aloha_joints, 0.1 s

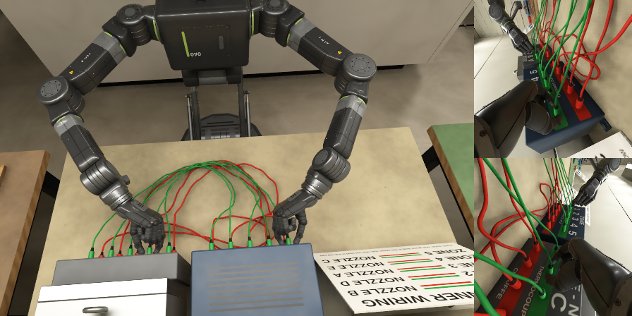R joints 88 40 -83 75 95 -27 -80, 717 -168 113, 84 -3 -55, 4 100 0, 11, tips 14 28 124, 16 65 126, 6 44 66, -10 42 58, -22 40 53. L joints 91 42 -88 71 120 -28 -106, 719 193 116, 85 -4 -53, 5 100 0, 12, tips 16 -28 124, 16 -66 126, 7 -45 66, -10 -42 59, -22 -42 53. Torso joints 245. Base. Camera 881 63 887, -47 1 -88, 6 100 -2
[1.582, 0.740, -1.537, 1.233, 2.088, -0.485, -1.842, 0.12, 0.016, -0.028, 0.124, 0.016, -0.066, 0.126, 0.007, -0.045, 0.066, -0.010, -0.042, 0.059, -0.022, -0.042, 0.053, 1.531, 0.705, -1.452, 1.310, 1.658, -0.470, -1.403, 0.12, 0.014, 0.028, 0.124, 0.016, 0.065, 0.126, 0.006, 0.044, 0.066, -0.010, 0.042, 0.058, -0.022, 0.040, 0.053, 0.245, 0.000, 0.000, 0.000]

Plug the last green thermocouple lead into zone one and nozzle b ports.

[1.581, 0.741, -1.537, 1.234, 2.088, -0.485, -1.842, 0.12, 0.016, -0.028, 0.124, 0.015, -0.065, 0.125, 0.006, -0.043, 0.073, -0.010, -0.039, 0.063, -0.021, -0.040, 0.058, 1.532, 0.706, -1.452, 1.311, 1.658, -0.472, -1.402, 0.12, 0.015, 0.028, 0.124, 0.016, 0.066, 0.126, 0.006, 0.043, 0.073, -0.010, 0.041, 0.065, -0.021, 0.038, 0.057, 0.245, 0.000, 0.000, 0.000]
